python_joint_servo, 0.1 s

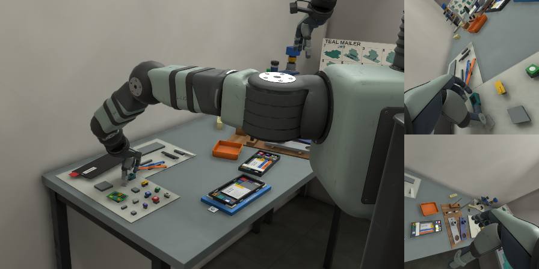R joints 142 -3 57 75 61 -23 -11, 562 12 403, 0 0 -100, 100 0 0, 81, tips 13 -10 103, 18 89 104, 3 90 105, -11 90 102. L joints 92 44 0 49 -35 -22 -48, 552 484 14, 0 0 -100, -92 40 0, 17, tips 14 -18 90, 14 -60 92, 5 -36 62, -8 -34 56. Torso joints 821. Base. Camera -569 402 618, 92 -10 -38, -9 -99 5
right.servo_j([2.479, -0.044, 1.001, 1.311, 1.065, -0.395, -0.190])
right.gripper.move(0.081)
right.move_thumb(0.013, -0.010, 0.103)
right.move_index(0.018, 0.089, 0.104)
right.move_middle(0.003, 0.090, 0.105)
right.move_ring(-0.011, 0.090, 0.102)
left.servo_j([1.599, 0.772, 0.003, 0.855, -0.619, -0.380, -0.846])
left.gripper.move(0.017)
left.move_thumb(0.014, -0.018, 0.090)
left.move_index(0.014, -0.060, 0.092)
left.move_middle(0.005, -0.036, 0.062)
left.move_ring(-0.008, -0.034, 0.056)
torso.move(0.821)
base.move(0.000, 0.000, 0.000)

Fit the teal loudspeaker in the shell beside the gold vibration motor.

left.servo_j([1.599, 0.770, 0.001, 0.860, -0.616, -0.371, -0.847])
left.gripper.move(0.013)
left.move_thumb(0.014, -0.021, 0.090)
left.move_index(0.015, -0.055, 0.092)
